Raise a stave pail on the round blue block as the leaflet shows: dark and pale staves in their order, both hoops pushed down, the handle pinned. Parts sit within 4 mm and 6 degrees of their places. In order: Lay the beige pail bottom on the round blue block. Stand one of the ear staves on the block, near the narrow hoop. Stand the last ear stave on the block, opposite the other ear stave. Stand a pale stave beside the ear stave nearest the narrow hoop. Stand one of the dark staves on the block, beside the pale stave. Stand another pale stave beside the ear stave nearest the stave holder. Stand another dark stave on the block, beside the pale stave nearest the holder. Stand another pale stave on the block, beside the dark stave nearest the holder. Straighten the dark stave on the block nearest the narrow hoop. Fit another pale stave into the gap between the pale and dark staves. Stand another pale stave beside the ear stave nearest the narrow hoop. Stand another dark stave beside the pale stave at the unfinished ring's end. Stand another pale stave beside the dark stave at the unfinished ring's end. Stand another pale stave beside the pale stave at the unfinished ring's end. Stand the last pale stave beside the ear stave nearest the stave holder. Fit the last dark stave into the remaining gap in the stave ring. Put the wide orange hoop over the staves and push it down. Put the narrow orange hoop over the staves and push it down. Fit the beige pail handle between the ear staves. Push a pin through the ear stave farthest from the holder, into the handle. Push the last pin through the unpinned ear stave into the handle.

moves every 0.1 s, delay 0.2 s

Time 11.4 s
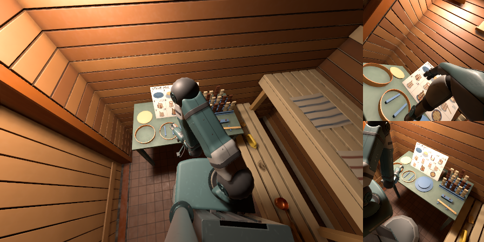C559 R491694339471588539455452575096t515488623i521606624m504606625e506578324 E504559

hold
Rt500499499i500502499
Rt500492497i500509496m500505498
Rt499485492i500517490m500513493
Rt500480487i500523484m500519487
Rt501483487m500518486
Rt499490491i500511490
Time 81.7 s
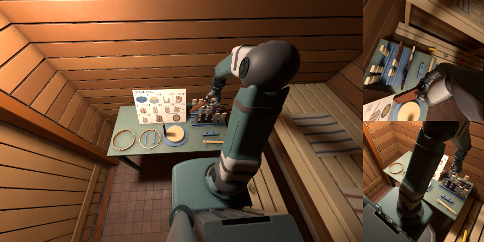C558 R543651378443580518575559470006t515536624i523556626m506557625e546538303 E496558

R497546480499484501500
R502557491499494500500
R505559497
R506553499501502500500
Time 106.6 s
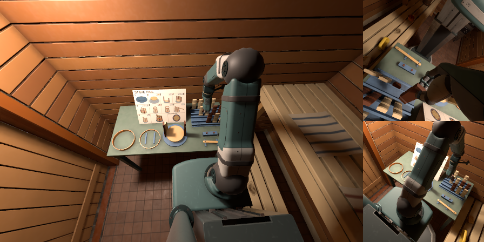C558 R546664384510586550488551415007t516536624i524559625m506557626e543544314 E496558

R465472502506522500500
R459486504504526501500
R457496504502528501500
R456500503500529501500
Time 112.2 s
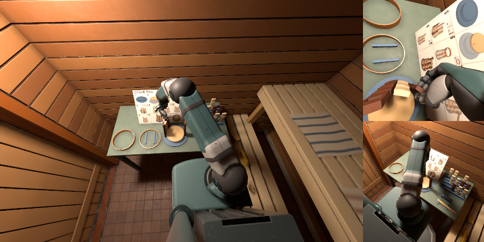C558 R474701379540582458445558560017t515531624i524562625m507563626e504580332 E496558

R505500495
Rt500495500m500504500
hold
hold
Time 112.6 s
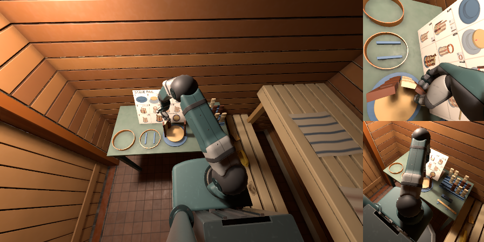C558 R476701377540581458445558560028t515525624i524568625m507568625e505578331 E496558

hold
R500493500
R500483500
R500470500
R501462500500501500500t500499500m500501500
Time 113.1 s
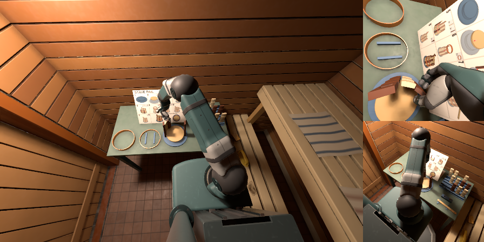C558 R476699377540581458445558560029t515525624i524569625m507568625e505577331 E496558

R506467501499505500500
R514479502498512499500
R528490505497525499500
R540497508497537499500
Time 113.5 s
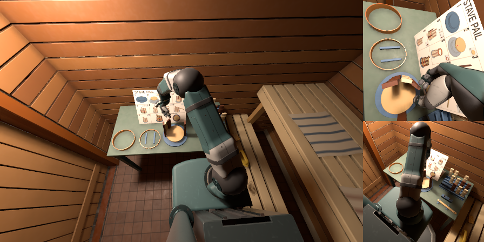C558 R478685377538581455448558563030t515524624i524569625m507569625e508568327 E496558

R548500508497544498500
R551500507497546498500
R551500506497547498500
R551501506497547497500
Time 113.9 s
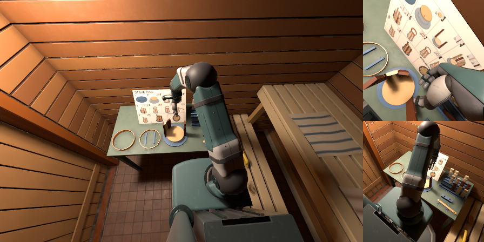C558 R498684380503578437498563578030t515524624i524569625m507569625e522564330 E496558

R551500505496547497500
R551500504496547497500
R549501503497546496500
R548500503497545496500
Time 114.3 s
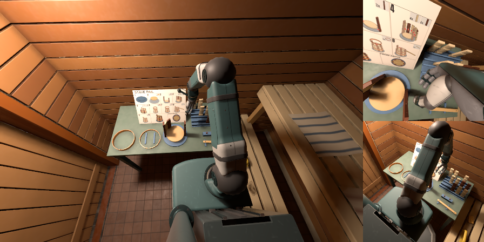C558 R516684382467576444547565560030t515524624i524569625m507569625e532562331 E496558

R548500503496545496500
R547500503496545495500
R545500502496544495500
R544499503496544494500
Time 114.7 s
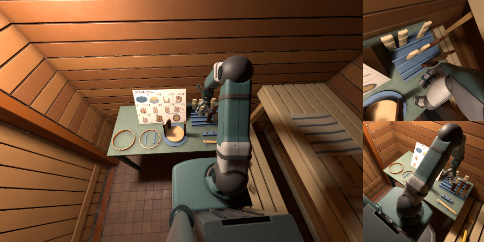C558 R540684385440577478578562504030t515524624i524569625m507569625e547561331 E496558

R544499503495543494500
R544500503495542494500
R543500504495542493500
R542500504495542493500
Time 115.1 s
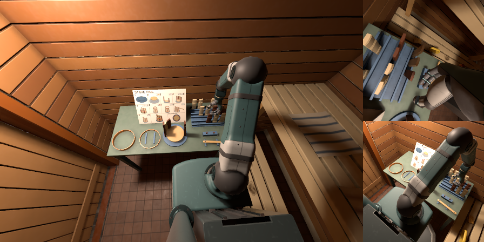C558 R558684387442581508571555456030t515524624i524569625m507569625e555561331 E496558

R541499505494541493500
R541501506494540493500
R536507505495535493500
R528513504495528494500
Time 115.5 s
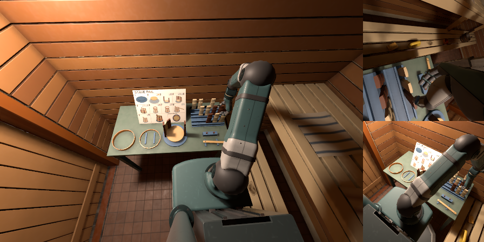C558 R579684390465588532535544417030t515524624i524569625m507569625e564565332 E496558

R516517503497517497500
R506517502499506499500
R501511501
hold
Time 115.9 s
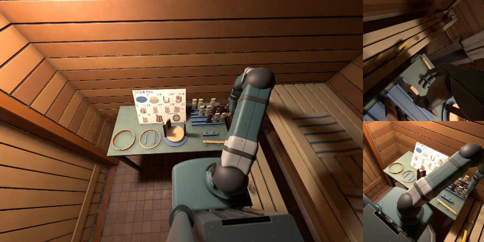C558 R590690392483592536506537407030t515524624i524569625m507569625e570573335 E496558

hold
hold
R499510500
R499519500
R500523500
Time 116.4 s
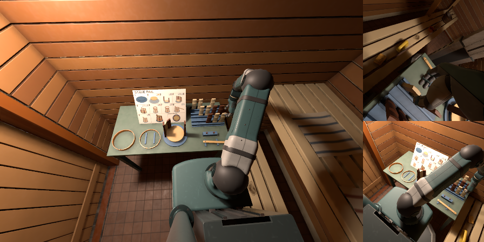C558 R590692392483592536506537407030t515524624i524569625m507569625e570576337 E496558

R500521499
R500512500
hold
R500500500
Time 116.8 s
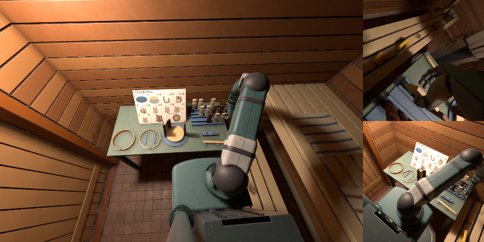C558 R590701392483592535506537407030t515524624i524569625m507569625e571581339 E496558

Rt500505500i500497501m500495500
R500500500500501500500
Ri500496500m500495500
Rt500504500i500494500m500494500
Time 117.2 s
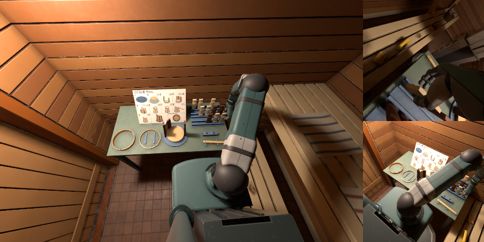C558 R590702392483592536506537407026t515526624i524568625m507567626e571582339 E496558

Rt500504500i500494500m500495500
Ri500495500m500494500
Rt500504500i500494500m500494500
Rt500504500i500494500m500494500
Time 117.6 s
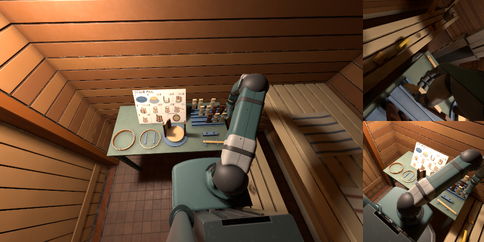C558 R590702392483592536506537407015t515531624i524561626m507561626e571582339 E496558

Rt500499500i500494500m500499500
Rt501505498i499498498m500498498
Rt501511497i499497498m499496497
Rt502516495i498496497m499494496
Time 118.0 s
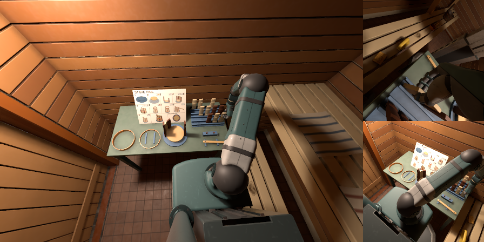C558 R590702392483592536506537407011t515530625i525557626m507557626e571582339 E496558

Rt501514496m499494497
Ri499494498m500493497
hold
hold
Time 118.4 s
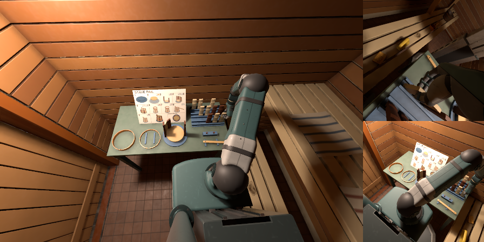C558 R590702392483592536506537407009t515534624i523558625m506557625e571582339 E496558

R500493500
R500484499
R501475495
R501469491
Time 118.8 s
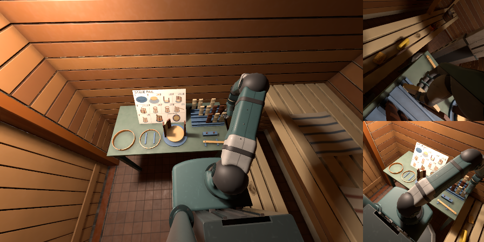C558 R590700392483592535506537407009t515534624i524557625m507558625e571581339 E496558

R501461489500501500500
R500455489500501500500
R499449493500499500500
R496446497500496501500
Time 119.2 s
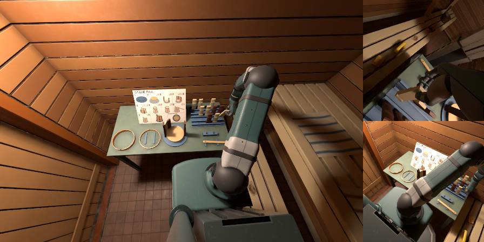C558 R590684388484592536505537407007t515535624i524557625m507557625e570570333 E496558

R485457499502487503500
R473472498503477504500
R464487498504469506500
R459497498505463507500
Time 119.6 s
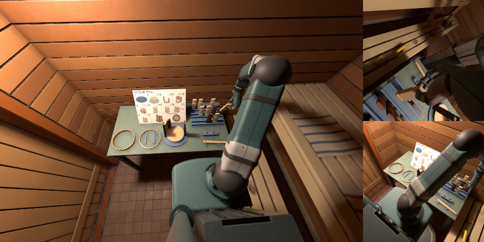C558 R585664387476590536517540410007t515535624i524557625m507557625e565557324 E496558

R458500498505461507500
R458500498505461506500
R457500499505461506500
R456501499505460506500
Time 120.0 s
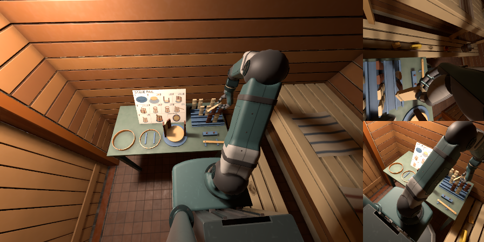C558 R566662385451584522557550434007t515535624i524557625m507557625e558551320 E496558

R457501500505459506500
R457500500504459505500
R456502500504459505500
R458508500504460505500
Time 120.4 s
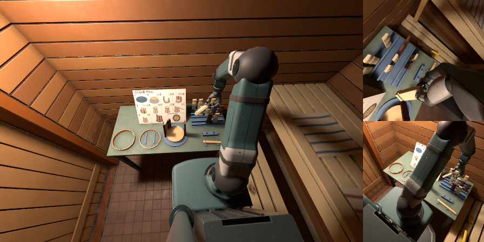C558 R545662384439579493579559482007t515535624i524557625m507557625e550549319 E496558

R465523501503466504500
R475539502502474503500
R489551503502485502500
R500557503
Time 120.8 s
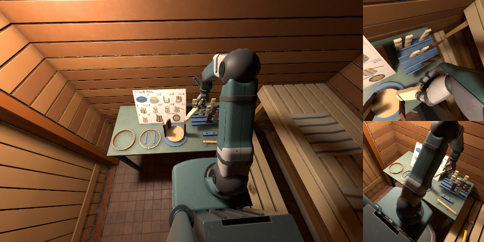C558 R528669383447576463572564528007t515535624i524557625m507557625e542551323 E496558

R505555502
R506549502500502500500
R505537501
R503523501501502500500
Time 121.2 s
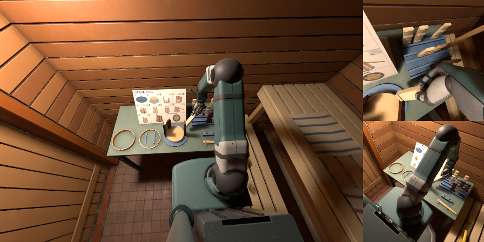C558 R527693383449576459568564534007t515535624i524557625m507557625e539564334 E496558

R501511500
hold
hold
hold
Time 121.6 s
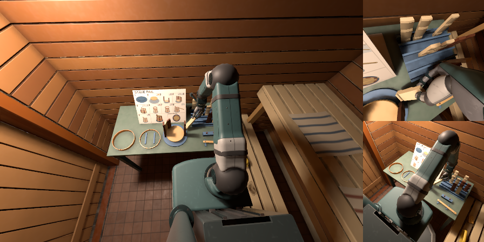C558 R528702384449576460569564533007t515535624i524557625m507557625e540572339 E496558

R501500499502497500500
R500501497503494501500
R495502495503494501500
R490504495501496500500
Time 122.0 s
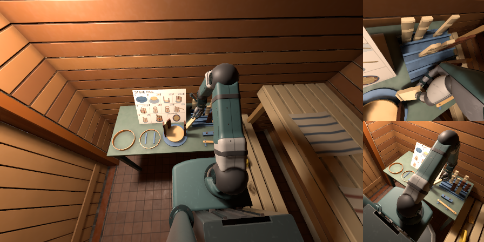C558 R528702383450577460567564538007t515535624i524557625m507557625e540571338 E496558

R490505496500498500500
R494505498500498500500
R497504499
R498504500t501508498i499496499m499495499
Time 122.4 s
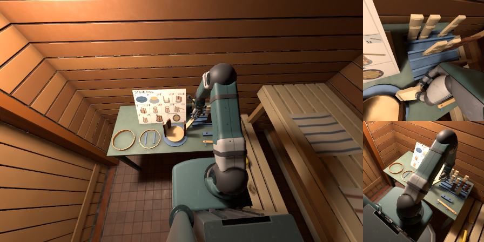C558 R524704381452577459565563542007t515535624i524557625m507557625e538571338 E496558

Rt500503499i500499499m500498499
Rt500499500i500501500m500501500
R500500499t500497500i500503500m500503500
Rt500497500i500504500m500504500
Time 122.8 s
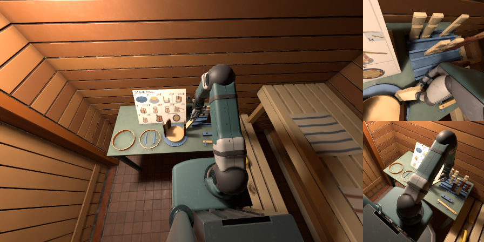C558 R524705381452577458565563542009t515534624i524558625m507557625e537573339 E496558

Ri500503500
Rt500500499
Rt500501500
hold
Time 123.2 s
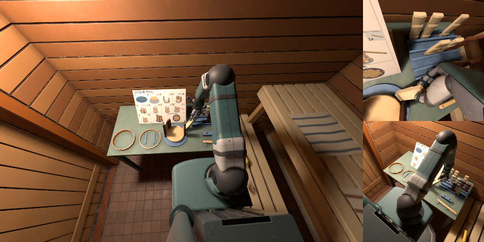C558 R524705381452577458565563542015t515531624i524561625m507561625e537573339 E496558

R496498498
R492496496
R489494494
R487493493i500501500m500502500
R485494492500500500500t500499500i500502500
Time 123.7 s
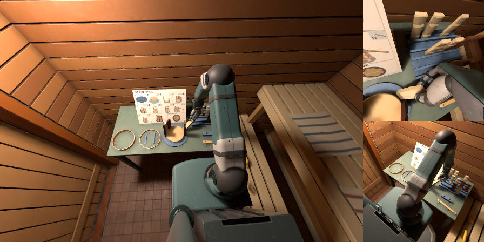C558 R522704380452577458565563542014t515532624i524561625m507561625e536572338 E496558

R484494492
R484495491
R484497491500500500500
R485498492t500499500
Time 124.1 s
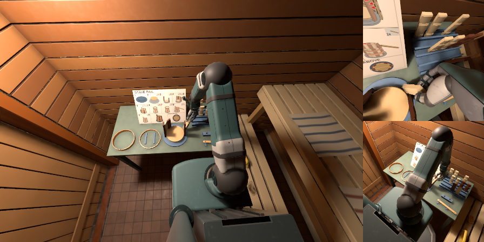C558 R515701377452578458565563542016t515532624i524563625m507563625e532568336 E496558

R487499493
R489499494500500500500
R491500495t500494500i500505500m499506499
R495500497t500494500i499506500
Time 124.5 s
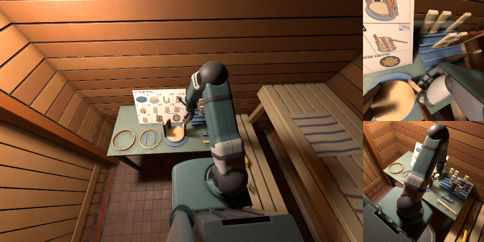C558 R509701373453578459566562542018t515531624i524563625m507563626e528567334 E496558

Rm500505500
Rt500498500i500502500
hold
hold
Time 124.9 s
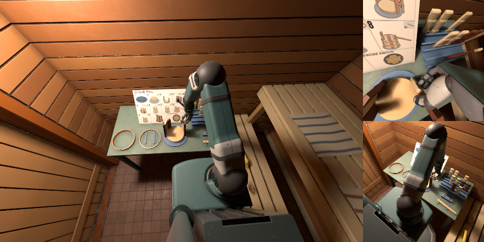C558 R506700372453578459566562542028t515525624i524568625m506569625e526566333 E496558

R500500500502501500500t501503500m500499500
R499500500504503501500t501507499i499498500m499497499
R499500500505504501500t500502500i500499500m500499500
R499500500505504501500t500505499i499497499m500497499
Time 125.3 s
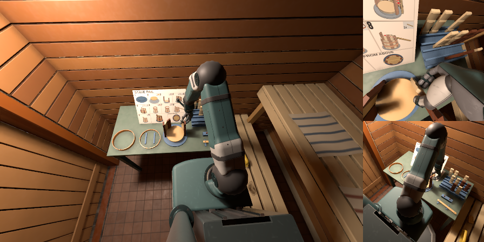C558 R506701372452579461566562543028t515526624i524569625m507569625e526566333 E496558

R503500503504502501500t500499500i501500500m500500501
R508500505t500504499i500498499m500498499
R511500507t501508499i500496500m500496499
R512500508t500499501i500501501m500499500
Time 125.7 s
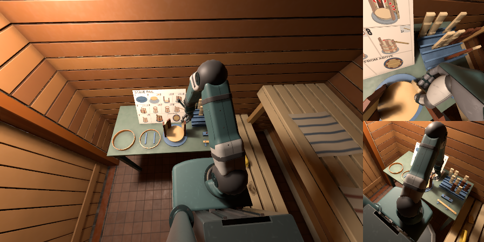C558 R507701373449580468567560544022t515529623i524567625m506567625e527564332 E496558

R513501508t500502500i500499500m500498500
R514502508t499494501i500501500m500502501
R514503509
R513504508t500497501i500501501
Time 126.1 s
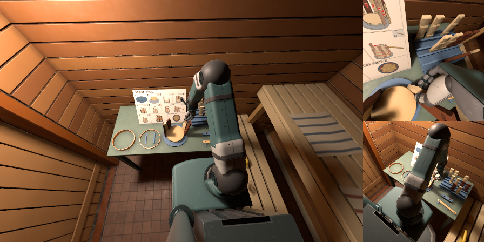C558 R512701376449580468567560544018t516532624i524565625m506564625e530565333 E496558

R512504507t500503500i500499500m500498500
R511504507t500501500i500498500m500498500
R510505506t500504499
R508504504t500499500
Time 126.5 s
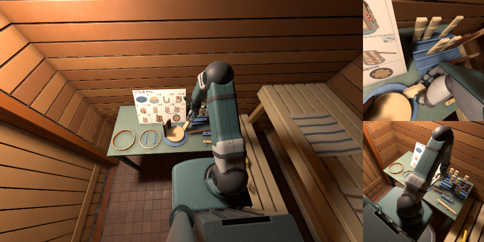C558 R518703380449580468567560544020t515530624i524565625m507565625e533568335 E496558

R505502502
hold
R500500500
hold
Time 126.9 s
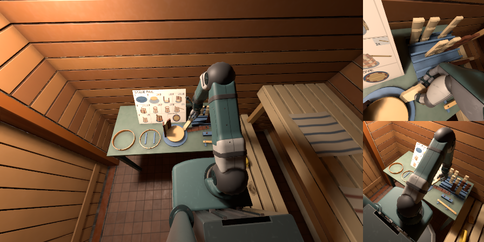C558 R521704382449580468567560544019t515530624i524564625m506564625e535569337 E496558

hold
Rt500504500i500496500m500495500
hold
Ri500496500m500495500
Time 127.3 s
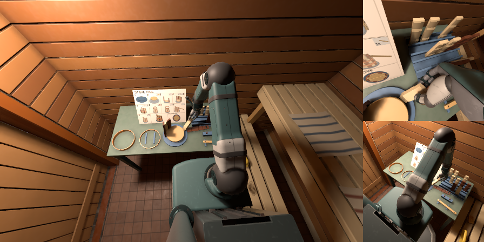C558 R520704382449580468567560544019t515530624i524564625m506564625e535569337 E496558

Rt500503500i500496500m500495500
Rt500503500i500496500m500495500
Rt500499500i500496500m500499500
Rt500501500i499500500m500499500
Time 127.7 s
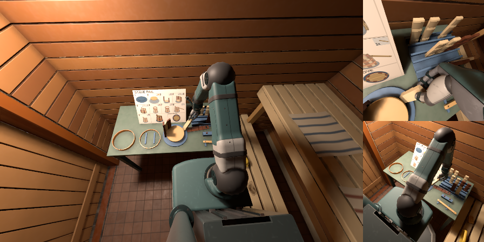C558 R520704382449580468567560544010t515534624i524559625m507558626e535569337 E496558

Rt500506498i499499499m500497498
Rt501512496i499497498m499495497
Rt501514496i499495498m499494497
Rt501512496
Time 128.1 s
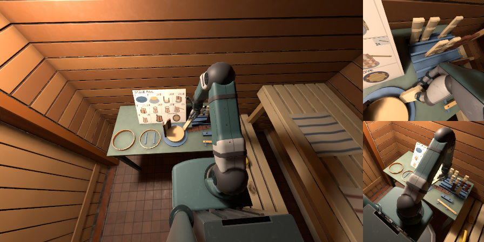C558 R520704382449580468567560544009t515534624i523558625m507557625e535569337 E496558

Ri499494498
Rm500494497
hold
hold
